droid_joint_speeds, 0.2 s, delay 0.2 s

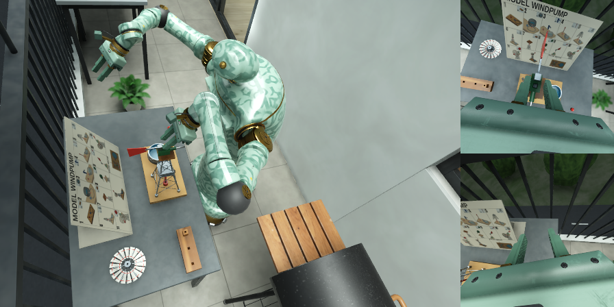R joints 111 60 -76 118 -136 87 21, 599 -234 318, 69 18 -70, 25 -97 0, 43. L joints 137 48 -79 139 -125 118 51, 423 161 358, 59 -3 -81, -3 -100 2, 27. Torso joints 197. Base. Camera 538 671 1144, -34 -44 -83, -92 33 20

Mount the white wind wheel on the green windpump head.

[0.00, 0.01, 0.00, 0.00, 0.01, -0.01, 0.00, 0.61, -0.03, 0.47, -0.05, -0.32, 0.29, -0.10, -1.01, 0.53, 0.000, 0.000, 0.000, 0.00]
